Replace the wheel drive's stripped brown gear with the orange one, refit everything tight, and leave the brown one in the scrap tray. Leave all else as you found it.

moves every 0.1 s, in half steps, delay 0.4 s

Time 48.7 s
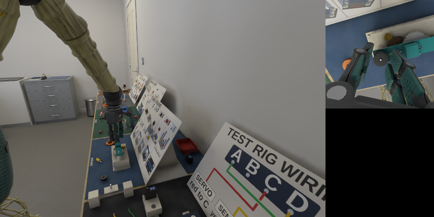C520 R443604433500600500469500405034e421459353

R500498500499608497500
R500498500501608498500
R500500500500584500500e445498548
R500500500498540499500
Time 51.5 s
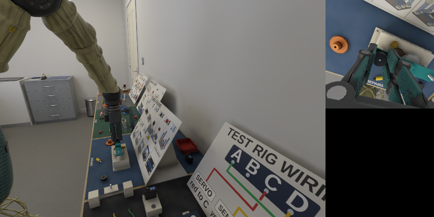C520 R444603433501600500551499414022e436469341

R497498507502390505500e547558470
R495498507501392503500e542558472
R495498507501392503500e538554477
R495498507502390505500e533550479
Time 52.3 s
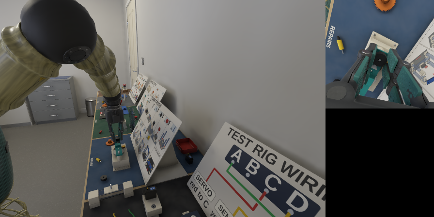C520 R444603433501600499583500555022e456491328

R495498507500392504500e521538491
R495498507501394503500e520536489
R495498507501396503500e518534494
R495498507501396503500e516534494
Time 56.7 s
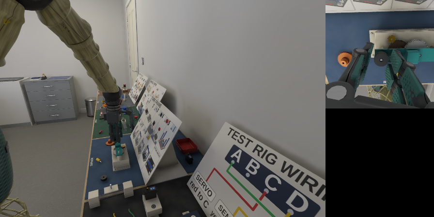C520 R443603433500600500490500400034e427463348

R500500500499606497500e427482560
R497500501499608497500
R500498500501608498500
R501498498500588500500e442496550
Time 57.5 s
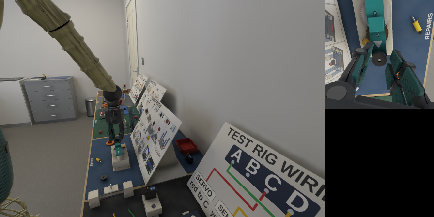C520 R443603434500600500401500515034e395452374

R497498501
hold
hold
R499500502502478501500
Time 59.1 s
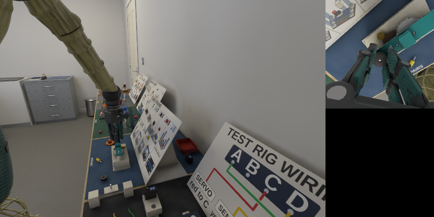C520 R444603433502600500451501413022e418457355

R496500505500390504500e570560451
R496500505500390504500
R496500505501390503500e560560460
R496500505501388503500
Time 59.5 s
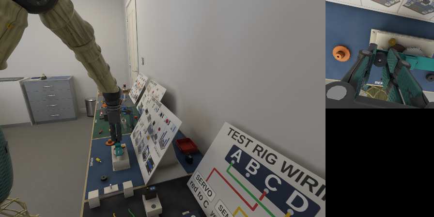C520 R444603433501600500530499405022e434467343

R496500505500390504500e551558467
R496500505500390504500
R496500505502390505500e542556472
R496498505502390505500
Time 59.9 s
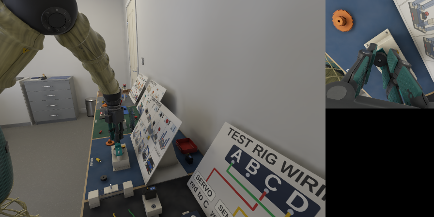C520 R444603433501600499590499456022e446478334

R495498507500388504500e535554478
R495498507501388503500e532552481
R495498507502390505500e529548482
R495498507500390504500e526544485
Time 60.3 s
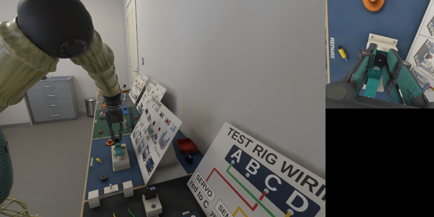C520 R444603433501600499597499525022e455489329

R495498507500390504500e522542488
R495498507501390503500e522540490
R495498507501394503500e519536491
R495498507501394503500e517534490
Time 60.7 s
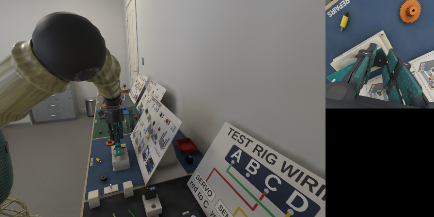C520 R444603433501600499539500592022e461499325

R495498507500394504500e516534494
R497498507500394504500e515532495
R495498507501396503500e513532495
R494498508501404503500e512528496
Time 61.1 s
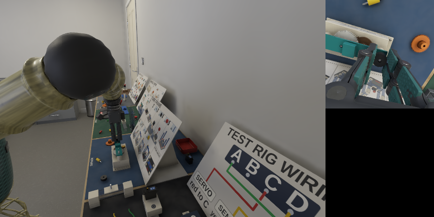C520 R444603433501600499470501595022e465506322

R495498507501442503500
hold
hold
R495498507504498502512
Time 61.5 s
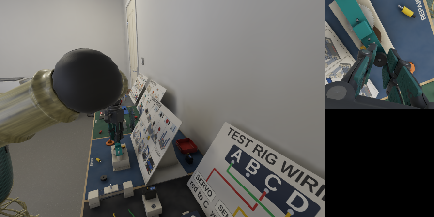C520 R444603433501600499412501547022e468513321

hold
hold
hold
hold
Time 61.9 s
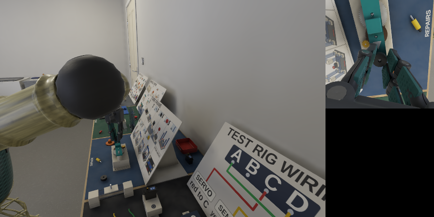C520 R444604433501600499401501514022e469515321

R500500500500528500500
R499500502500570500500e491480505
R499500502500594500500e491478507
R500500500500602500500
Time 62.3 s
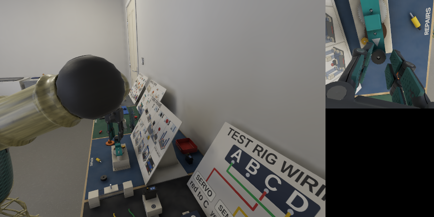C520 R443603434500600500401500513034e469515321

R500500500500604500500e486472507
R498498499498604499500e486472507
R498498499498604499500
R500498500501606498500e484466508
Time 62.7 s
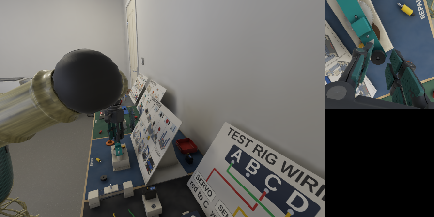C520 R443603434500600500415500553034e468512321

R500500500501608498500
R500500500501608498500e480464511
R500500500498608499500
R498498499498610499500e477462514
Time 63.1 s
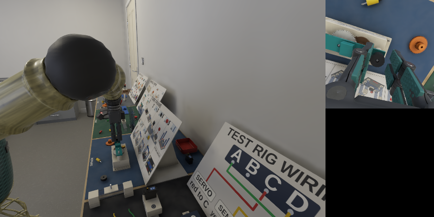C520 R443603434500600500477500597034e465505323

R499498502501608498500
R500500500501608498500e472458516
R500498500500610500500
R498500499500610500500e467454521
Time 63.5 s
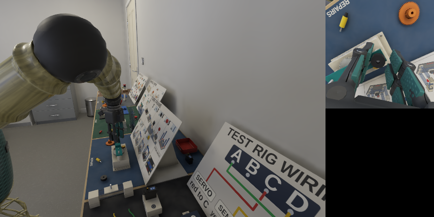C520 R444604433500600500554500584034e460497325

R498500499498608499500
R500500500498608499500e460452529
R500498500499608497500e455452529
R500498500499610497500
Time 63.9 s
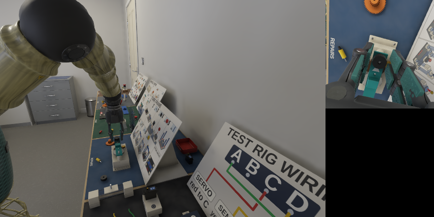C520 R444604434500600500598500518034e454488329

R500498500501608498500e445448538
R500500500501608498500
R498500499500608500500e438452545
R498498499498608499500e437456547
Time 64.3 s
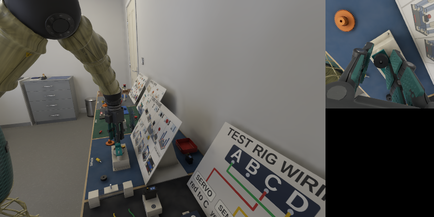C520 R443604434500600500581500441034e445477335

R500498500499608497500
R500500500499608497500e429460555
R500500500500608500500
R501500498500608500500
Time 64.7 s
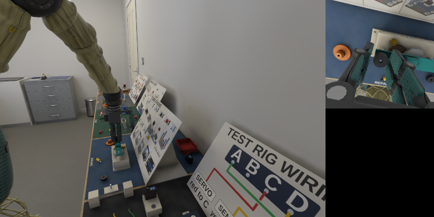C520 R443604434500600500513500401034e433466344

R501500498499608497500e424472562
R499498502499608497500
R500500500499608497500e429484561
R501500498501608498500
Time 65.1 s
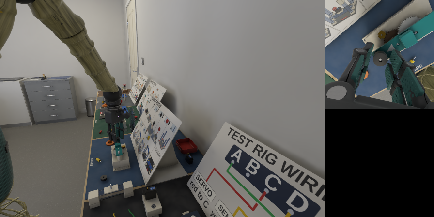C520 R443603434500600500437500423034e418458355

R500498500501592498500
R500498500500550500500
R500500500
hold
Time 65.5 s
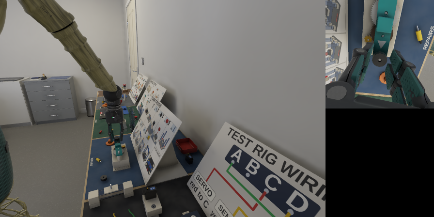C520 R443603434500600500400500493034e402453369

R500500500500498500479
hold
hold
hold
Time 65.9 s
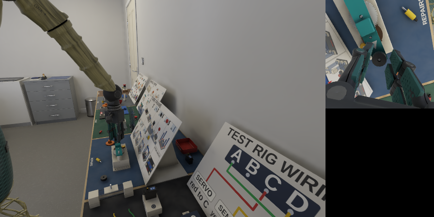C520 R443603434500600500406500535034e394452376

R497500501500484500500
R497500501500442500500e541504465
R497500501499406502500
R498500499501392503500e576512437
